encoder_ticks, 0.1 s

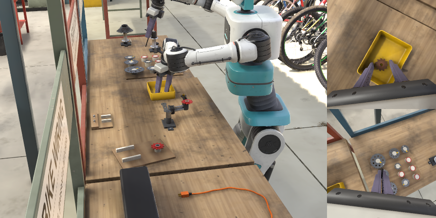R joints 101 68 -83 94 -100 94 -136, 526 -443 215, 32 -13 -94, -35 -94 2, 4. L joints 82 4 -94 90 -108 76 48, 441 -94 19, 18 -16 -97, -65 -76 0, 58. Torso joints 375. Base. Camera 346 1775 799, 4 -91 -42, -100 -4 -2
3201,2824,1102,3120,915,3112,505,4,2980,2096,982,3075,816,2915,2590,58,375,0,0,2048

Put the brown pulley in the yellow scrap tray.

3201,2824,1103,3120,915,3112,505,0,2981,2096,982,3076,816,2915,2590,58,375,0,0,2048
